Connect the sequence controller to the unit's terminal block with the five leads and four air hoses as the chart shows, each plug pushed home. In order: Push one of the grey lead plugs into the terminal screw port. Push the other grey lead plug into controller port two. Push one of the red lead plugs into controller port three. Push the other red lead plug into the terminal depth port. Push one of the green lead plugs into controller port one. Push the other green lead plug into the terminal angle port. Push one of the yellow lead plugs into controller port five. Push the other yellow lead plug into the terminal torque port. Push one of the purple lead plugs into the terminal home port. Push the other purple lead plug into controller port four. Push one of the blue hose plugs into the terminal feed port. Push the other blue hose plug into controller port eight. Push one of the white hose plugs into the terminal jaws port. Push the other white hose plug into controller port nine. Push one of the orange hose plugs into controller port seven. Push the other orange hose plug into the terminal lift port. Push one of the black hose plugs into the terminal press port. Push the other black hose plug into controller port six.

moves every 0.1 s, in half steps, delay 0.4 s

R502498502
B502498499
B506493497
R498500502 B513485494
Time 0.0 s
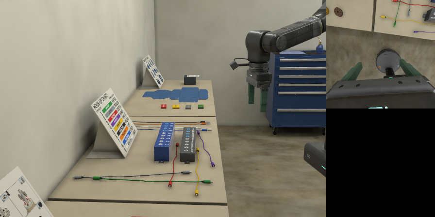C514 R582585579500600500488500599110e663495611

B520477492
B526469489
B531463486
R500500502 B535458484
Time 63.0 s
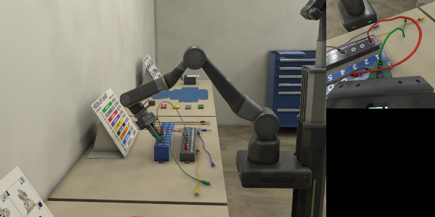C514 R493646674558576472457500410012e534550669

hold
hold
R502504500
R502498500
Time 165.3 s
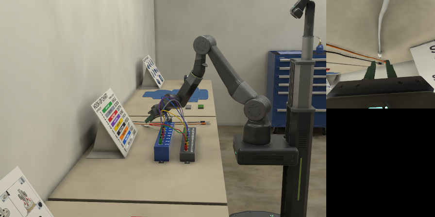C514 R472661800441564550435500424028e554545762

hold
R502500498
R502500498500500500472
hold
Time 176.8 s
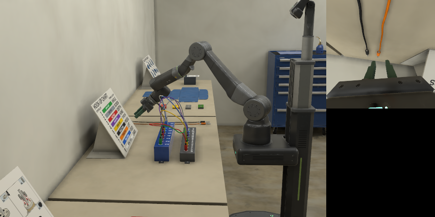C514 R453656816426567502512517402027e549554770

hold
R484510500500498500500
R467522501
R463528500500498500500
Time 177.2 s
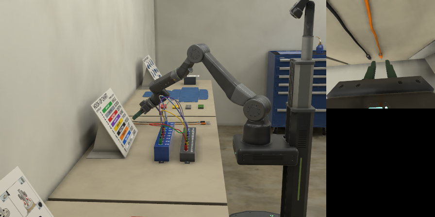C514 R450660818424564507491500400027e547556771

R471524500502498502500
R484522500
R491522498
R498512498500500500500
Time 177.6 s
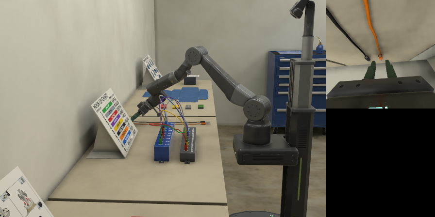C514 R445663818424564506492500400027e545560771

hold
hold
R502498498500500500472
hold
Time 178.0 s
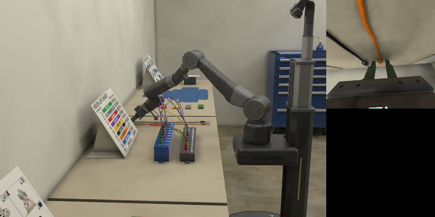C514 R442669819423564506492501400027e541565772

hold
hold
hold
hold
hold
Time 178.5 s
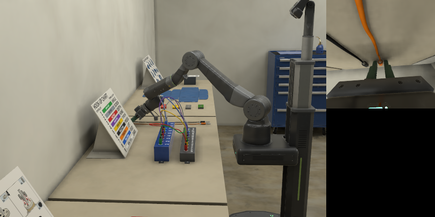C514 R442669819424564506493500400013e540566773

hold
R502472498
R505446493503498495500
R521428473510490481500
R536424451515484466500
R555422433518478451500
R571424421519474438500
R577430411518474435500
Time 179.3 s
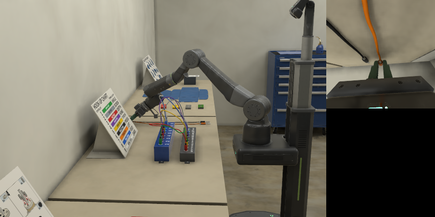C514 R442664818424565506493501400012e542562771

R575438404517476437500
R564454390516478441500
R553464380513482448500
R542478374513486456500
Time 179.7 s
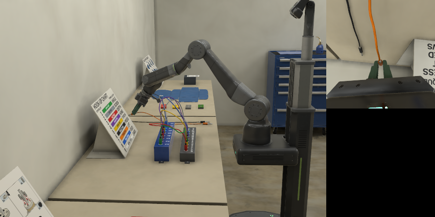C514 R450650807443582504508511401012e548548757

R535488371514488460500
R533498370514490460500
R535504369513492458500
R546506373514494454500
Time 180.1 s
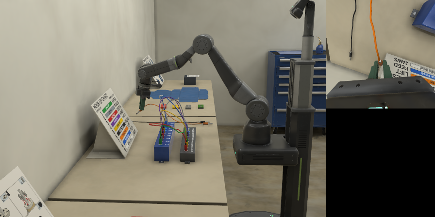C514 R466638783486598510532514406012e551542743

R559506378517494445500
R577502395516496441500
R586500417512498442500
R579504460505500460500
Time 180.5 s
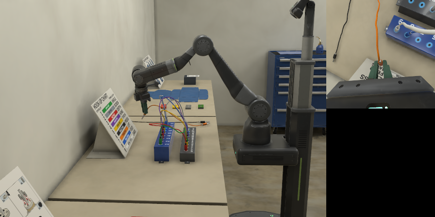C514 R473636756513597520543513411012e548543728

R563512496502500479500
R551514517500500492500
R541512520
R525506513
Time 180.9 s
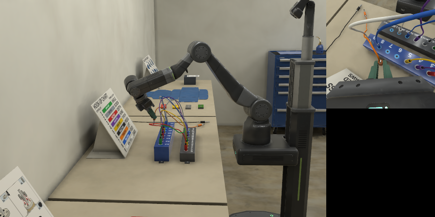C514 R487637734548582532550505413012e542549714

hold
hold
hold
hold
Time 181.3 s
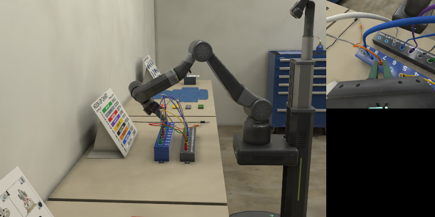C514 R498640736556576533550501413012e545547714

hold
R502500502
R503500503
hold
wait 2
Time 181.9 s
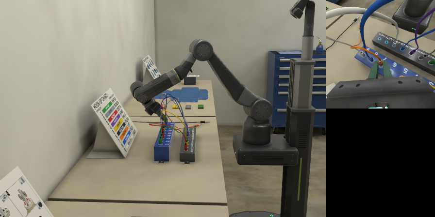C514 R499640736556576533550501413012e545546714

R500504500498500500500
R500510500498500498500
R500516502
R500520502
R502526500
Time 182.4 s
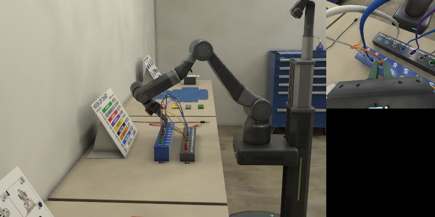C514 R499640737556577533550501413012e545546714

R502530500
R500532502
R500532502498500502500
R500526502
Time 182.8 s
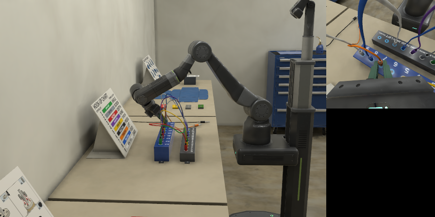C514 R499644737556576532550499413012e543548714

R502512502
R502504502
R502496502
hold
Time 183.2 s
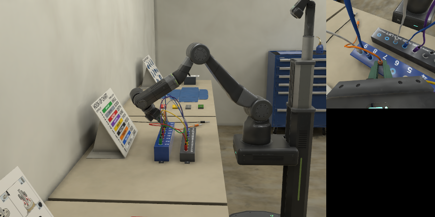C514 R499649737557576532550499413012e541551714

hold
R500496500500500500515
R500496500500500500507
hold
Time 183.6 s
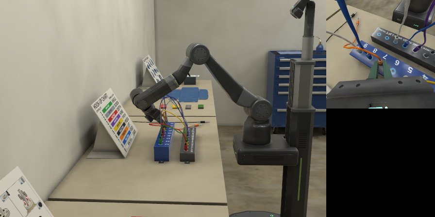C514 R499649737556576532550499413012e541550714

hold
hold
hold
R500496500
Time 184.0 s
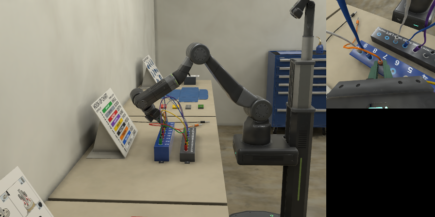C514 R499649737556576531550499413023e541550714

R488484492
R472470484
R462454478
R463440480498498500500
R468436493489482498500
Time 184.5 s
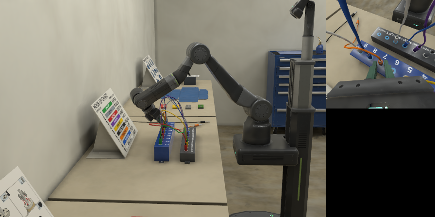C514 R499648736556577532550499413019e541550714

R472444514476464495508
R477466546464444494500
R483488573454430494500
R492496586451424492500
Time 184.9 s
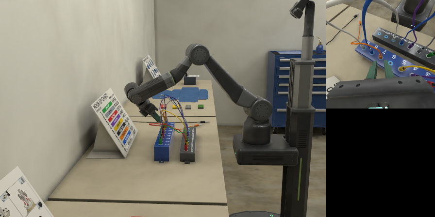C514 R492639732556577531550499414019e541551713

R499494586453424492500
R509492586453424492500
R521490586455424490500
R539492584456424487500
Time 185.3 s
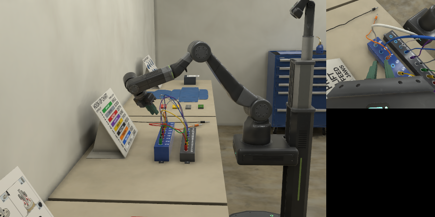C514 R486632741547583531578478441025e543547717

R553496581456424485500
R571504579457424481500
R585512578459424480500
R596524573462424478500
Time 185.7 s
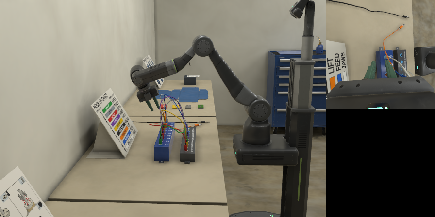C514 R488631759537590524592461501027e549542728

R602530572464424477500
R601538566466422475500
R600542562470418474500
R596548555474416475500
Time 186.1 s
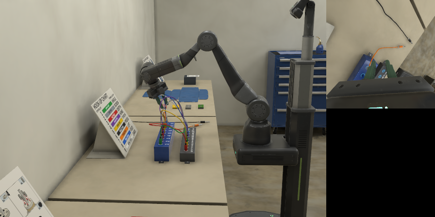C514 R501632776538591516569461561027e556537738

R592550547476416475500
R584556539478418474500
R574562529480422476500
R555558517485440481500
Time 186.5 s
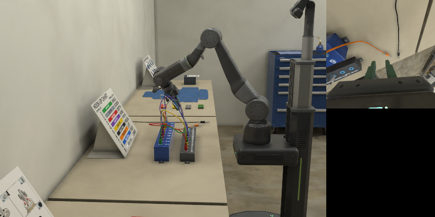C514 R522640791544588516516474595027e562534745

R536548506491460486500
R516528500496478493500
R506510499
hold
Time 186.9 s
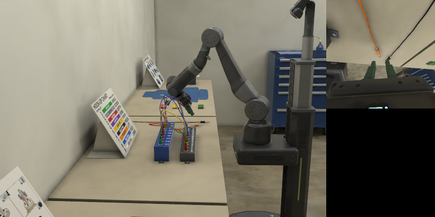C514 R540652800547584529456493590027e563534748

hold
R502524500500516502500
R502548500500530502500
R505552503500524500500
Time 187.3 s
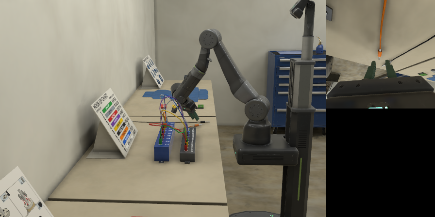C514 R545659801546582534440500580027e561536750

R507538503500510500500
R506518499
R503504497
hold
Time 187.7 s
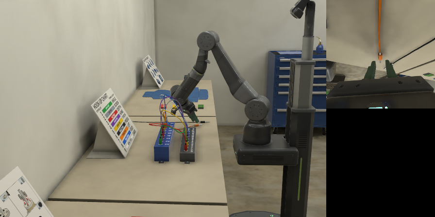C514 R545664801549582529449500586027e556540752

R502500500500500500472
hold
hold
hold
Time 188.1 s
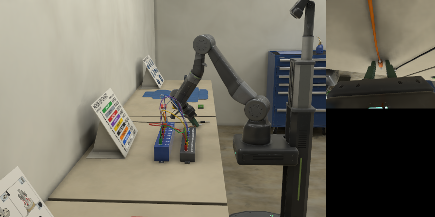C514 R546669801550582527452500588027e553543755

hold
hold
hold
hold
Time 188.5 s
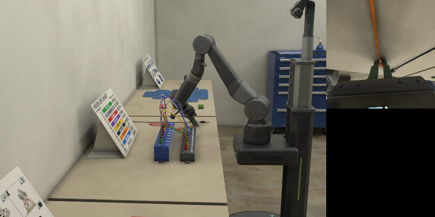C514 R546669801550582527452500588012e553543755

R502474498500500502500
R500448500499502506500
R496420501497510523500
R490404502492516539500
R481390490486520548500
R470386474478518550500
R460388458472512549500
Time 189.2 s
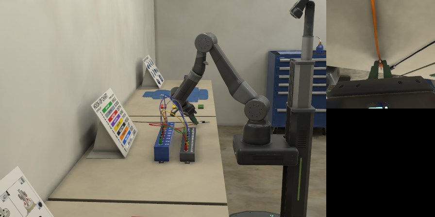C514 R546666801550582527452499588012e557540753

R456392442469506546500
R453398428470498541500
R451404419471492537500
R452410410472486533500
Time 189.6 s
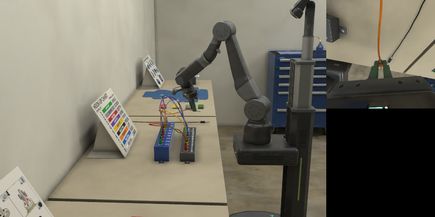C514 R543645800526595516464494593012e581525747

R453414406474482530500
R456418403478476531500
R462420400481472533500
R470424394484466538500
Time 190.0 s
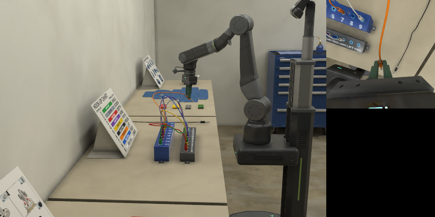C514 R532620785491599492466504594012e600518737

R487434396487466544500
R526484431491480545500
R560538475493496543500
R568580503491514533500
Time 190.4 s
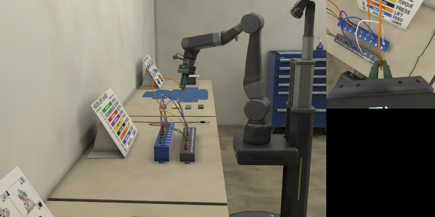C514 R523603765472592474449509586012e611516731

R560598513491524523500
R547610510491530514500
R537616502490532512500
R526618490488532511500
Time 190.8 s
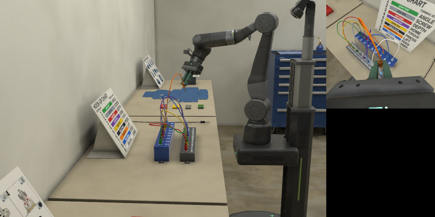C514 R527598751449577463436495577012e627516723

R518614480488532511500
R504598472488526509500
R494578471490520508500
R479552478493512506500
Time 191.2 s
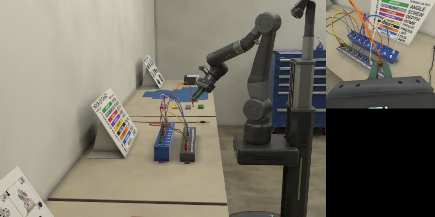C514 R537621752431566470454493589012e625516722

R466530485
R458516487
R460512486
R477506491
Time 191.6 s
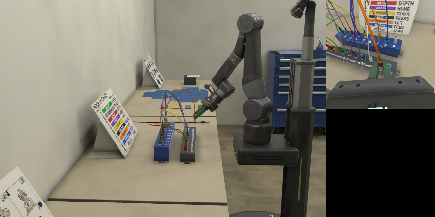C514 R539642747422559479473499596012e606517740

R493500497500500502500
hold
hold
R500500498
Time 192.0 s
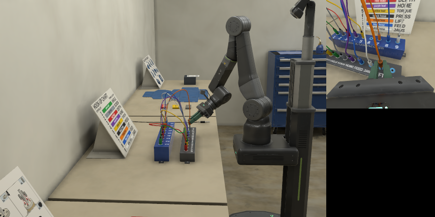C514 R531647744421558480475500597012e594521747

hold
R500502498
R500506500
R500514500
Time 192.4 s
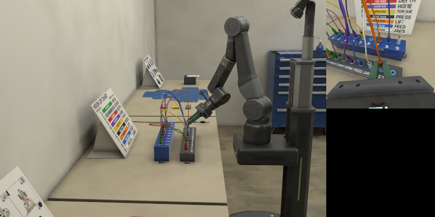C514 R530647744420557480475500597012e593521748

R500518500
R500524498
R502530500
R502534500
